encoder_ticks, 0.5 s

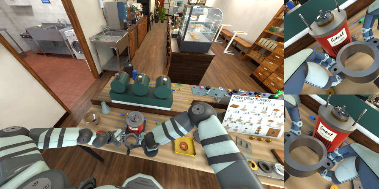R joints 94 -5 53 115 50 48 29, 358 75 888, -10 34 -94, 100 3 -9, 14, tips 13 25 104, 21 53 105, 5 51 105, -9 35 47. L joints 72 73 65 133 16 41 -55, 356 189 889, -8 -34 -94, -99 -3 10, 15, tips 13 -24 104, 21 -53 106, 5 -51 105, -9 -36 47. Torso joints 827. Base. Head 10 45. Camera 134 17 1563, 70 12 -71, 17 -98 0
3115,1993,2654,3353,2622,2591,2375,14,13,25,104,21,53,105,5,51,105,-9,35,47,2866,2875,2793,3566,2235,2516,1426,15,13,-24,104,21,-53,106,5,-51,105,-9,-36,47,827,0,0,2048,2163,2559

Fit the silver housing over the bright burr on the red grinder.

3293,2118,2829,3397,2679,2261,2359,1,15,44,97,19,41,101,5,42,101,-9,35,47,3140,2823,2980,3591,2771,2213,1870,0,15,-46,97,18,-40,102,5,-42,102,-9,-36,47,826,0,0,2048,2163,2559
